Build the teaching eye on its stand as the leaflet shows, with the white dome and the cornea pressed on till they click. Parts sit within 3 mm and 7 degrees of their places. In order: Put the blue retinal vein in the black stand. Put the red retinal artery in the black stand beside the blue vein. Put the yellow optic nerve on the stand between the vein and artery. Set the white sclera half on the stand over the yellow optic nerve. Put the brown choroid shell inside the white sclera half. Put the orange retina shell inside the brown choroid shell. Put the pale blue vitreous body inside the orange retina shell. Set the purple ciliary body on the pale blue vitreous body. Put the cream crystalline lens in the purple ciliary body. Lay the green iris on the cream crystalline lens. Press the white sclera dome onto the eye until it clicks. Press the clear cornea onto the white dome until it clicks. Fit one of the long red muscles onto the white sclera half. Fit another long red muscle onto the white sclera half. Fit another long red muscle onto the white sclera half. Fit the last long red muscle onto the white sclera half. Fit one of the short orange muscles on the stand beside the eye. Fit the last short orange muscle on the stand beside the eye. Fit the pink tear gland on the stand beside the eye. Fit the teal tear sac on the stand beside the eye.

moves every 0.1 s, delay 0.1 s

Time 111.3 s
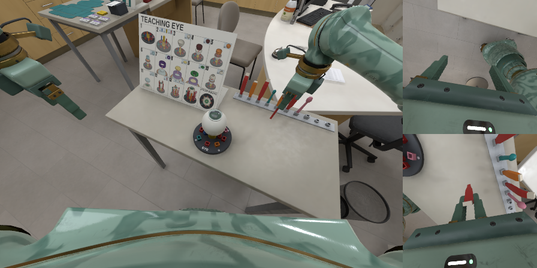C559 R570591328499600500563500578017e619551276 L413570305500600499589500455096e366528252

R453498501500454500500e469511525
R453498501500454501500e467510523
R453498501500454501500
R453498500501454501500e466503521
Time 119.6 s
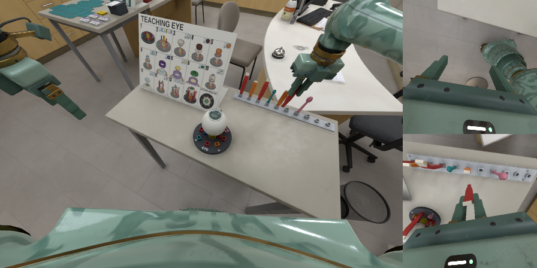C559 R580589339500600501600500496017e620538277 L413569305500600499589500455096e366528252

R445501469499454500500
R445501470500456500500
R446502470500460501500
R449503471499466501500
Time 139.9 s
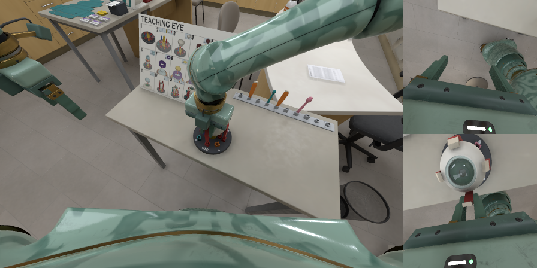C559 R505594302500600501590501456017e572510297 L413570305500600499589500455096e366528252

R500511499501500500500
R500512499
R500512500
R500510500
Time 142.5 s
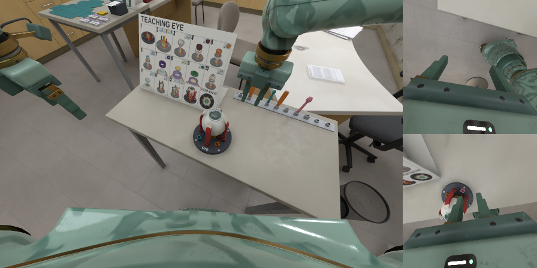C559 R541580323499600501590501456029e602510286 L413570305500600499589500455096e366528252

R554509532
R554509531500500499500
R554509531
R553510531
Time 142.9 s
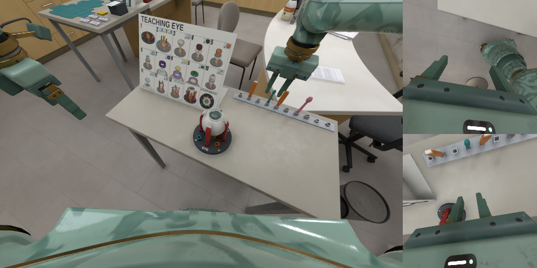C559 R564584337499600500590501456029e611517282 L413570305500600499589500455096e366528252

R549511529500501499500
R536513521
R521514512
R509509506
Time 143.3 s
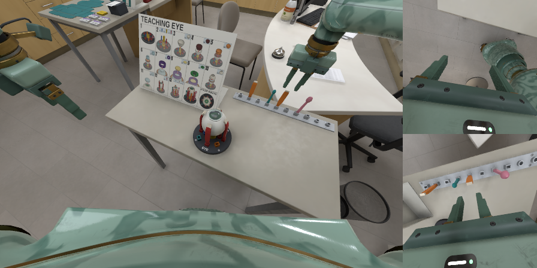C559 R584589349499600499590500456029e612524283 L413570305500600499589500455096e366528252

hold
hold
hold
R497510501
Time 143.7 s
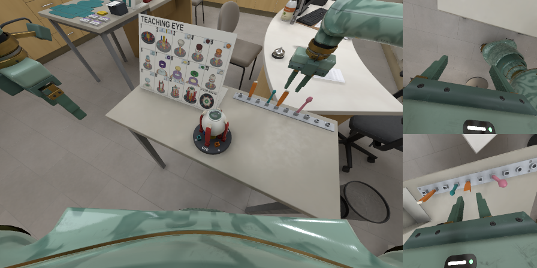C559 R586592351500600500590500456029e612526284 L413570305500600499589500455096e366528252

R496520502500499500500
R497524502
R499522501
R501513499
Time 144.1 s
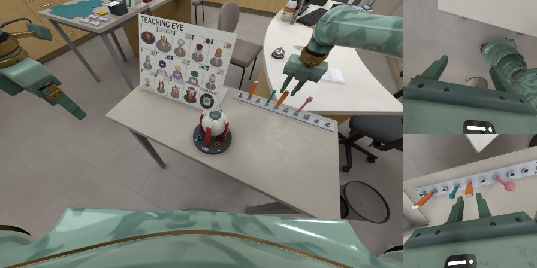C559 R585599351500600499590500457029e611529285 L413570305500600499589500455096e366528252

R501504499501500500471
hold
hold
hold
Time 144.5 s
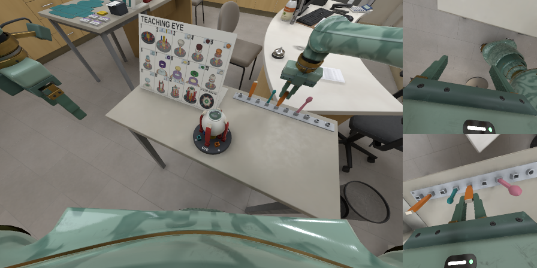C559 R585602352500600500590500457017e611531285 L413570305500600499589500455096e366528252

R500498500
R500490499
R499482499
R498478495
R494480489
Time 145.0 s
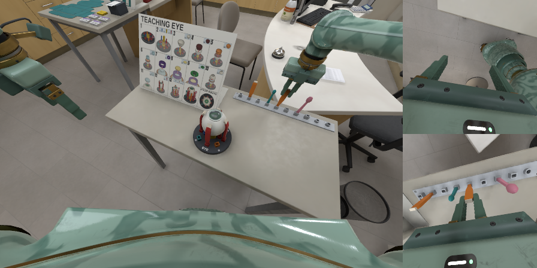C559 R585598351500600501590500457017e611529285 L413570305500600499589500455096e366528252

R487486481500495500500
R480492475499488500500
R473495480499475500500
R469495489500463500500
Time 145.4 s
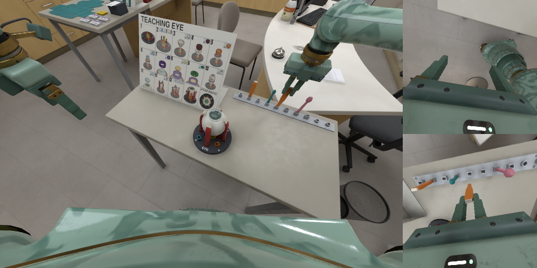C559 R580592344500600501593500464017e615525281 L413570305500600499589500455096e366528252

R467496496500455500500
R467496498500452500500
R466496499500452500500
R466496499501452500500
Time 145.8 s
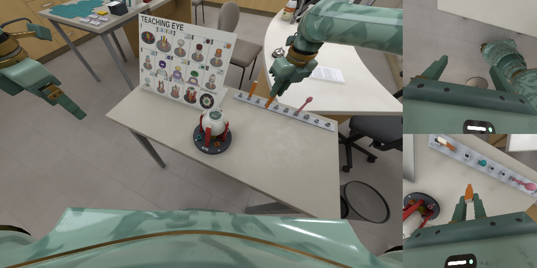C559 R566590341500600500596500527017e611527284 L413570305500600499589500455096e366528252

R467496499501451500500
R467496499500451500500e483506513
R467496499500452500500e481505513
R467496499500452501500e480506513
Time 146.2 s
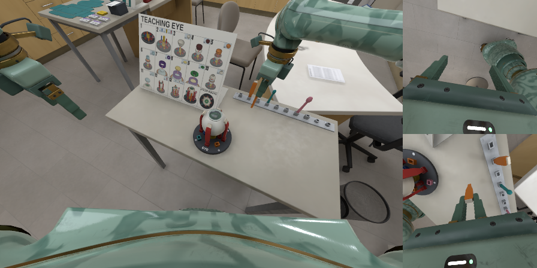C559 R551589341499600500553500585017e604530290 L413569305500600499589500455096e366528252

R467496499500451501500
R467497499500451500500
R467496499501451500500
R467496498501452500500
